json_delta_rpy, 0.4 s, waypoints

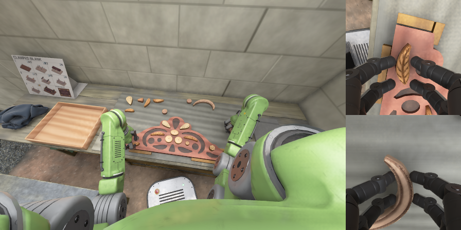R 348 -447 72, 0 0 -100, 32 95 0, 17, tips 18 -17 145, 18 16 145, -18 19 146, -18 -18 146. L 395 167 74, 1 0 -100, 99 -16 1, 19, tips 19 17 145, 18 -18 145, -18 -19 145, -18 18 145. Base. Camera 102 -16 726, 55 -12 -83, -21 -98 0

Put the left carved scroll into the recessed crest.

{"right": {"position": {"x": -0.1, "y": -0.4, "z": 22.5}, "rotation": {"roll": 0.1, "pitch": 0.1, "yaw": 0.0}, "grip": 0.02, "thumb": {"thumb_x": 0.1, "thumb_y": 7.6, "thumb_z": -2.9}, "index": {"index_x": 0.0, "index_y": -11.0, "index_z": -3.7}, "middle": {"middle_x": 0.0, "middle_y": -14.5, "middle_z": -5.1}, "ring": {"ring_x": 0.0, "ring_y": 14.5, "ring_z": -5.4}}, "left": {"position": {"x": -0.3, "y": -0.4, "z": 15.1}, "rotation": {"roll": 0.0, "pitch": 0.1, "yaw": 0.0}, "grip": 0.23, "thumb": {"thumb_x": 0.0, "thumb_y": 5.4, "thumb_z": 0.9}, "index": {"index_x": 0.0, "index_y": -4.8, "index_z": 2.2}, "middle": {"middle_x": 0.0, "middle_y": -4.7, "middle_z": 2.1}, "ring": {"ring_x": 0.0, "ring_y": 4.9, "ring_z": 2.3}}, "base": {"forward": 0.0, "left": 0.2, "turn_left": 0.0}}
